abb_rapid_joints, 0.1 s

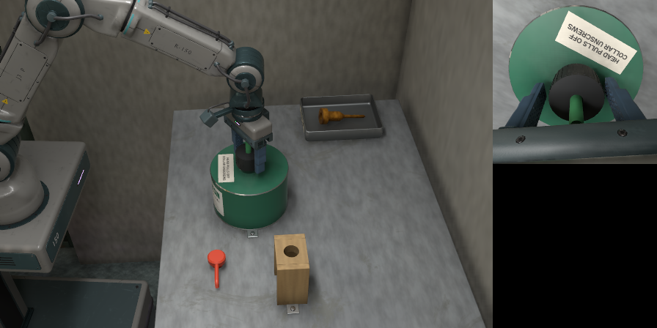R joints -11 30 -7 91 4 59 144, 597 61 145, 0 0 -100, -63 78 0, 69. Torso joints 436. Camera 687 -873 993, -8 73 -68, 100 7 -3
MoveAbsJ [-11.5,30.0,-7.0,91.4,4.2,59.0,144.1], vmax, fine, tool0;
g_MoveTo 68.7;
Set_torso [436.1];

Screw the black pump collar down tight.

MoveAbsJ [-10.9,30.0,-6.3,91.3,3.9,59.1,141.2], vmax, fine, tool0;
